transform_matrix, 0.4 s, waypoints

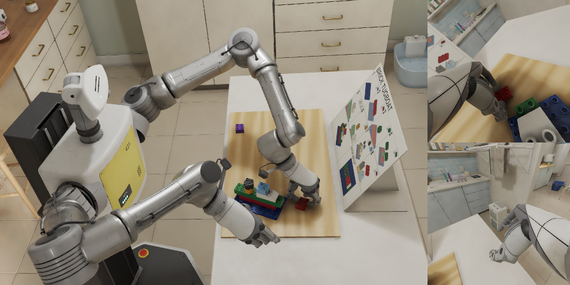R 600 -152 252, 37 43 -82, 76 -65 0, 33, tips 13 17 134, 16 85 135, 7 47 80, -11 43 71. L 644 146 13, 0 0 -100, -98 17 0, 15, tips 16 -27 122, 18 -70 124, 7 -47 80, -11 -43 71. Camera 791 -843 1216, -29 68 -68, 95 29 -11
right matrix: 0.535 0.759 0.371 0.600 0.623 -0.651 0.433 -0.152 0.570 -0.001 -0.822 0.252; gripper: 0.033; thumb: 0.013 0.017 0.134; index: 0.016 0.085 0.135; middle: 0.007 0.047 0.080; ring: -0.011 0.043 0.071
left matrix: -0.174 -0.985 -0.001 0.644 -0.985 0.174 0.001 0.146 -0.001 0.001 -1.000 0.013; gripper: 0.015; thumb: 0.016 -0.027 0.122; index: 0.018 -0.070 0.124; middle: 0.007 -0.047 0.080; ring: -0.011 -0.043 0.071

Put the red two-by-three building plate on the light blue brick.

right matrix: 0.539 0.753 0.377 0.601 0.620 -0.658 0.428 -0.152 0.570 0.003 -0.821 0.251; index: 0.016 0.084 0.135; middle: 0.007 0.047 0.079
left matrix: -0.165 -0.986 0.000 0.644 -0.986 0.165 0.001 0.146 -0.001 0.000 -1.000 0.013; gripper: 0.000; thumb: 0.016 -0.033 0.121; index: 0.019 -0.064 0.121; middle: 0.007 -0.047 0.077; ring: -0.011 -0.044 0.068
